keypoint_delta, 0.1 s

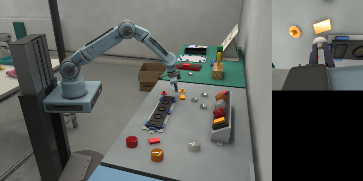R 235 653 1413, 25 97 -4, -15 0 -99, 14. Base. Camera 719, -2 42 91, 100 4 0

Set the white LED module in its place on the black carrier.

R474500457499500492498500501 B500500500
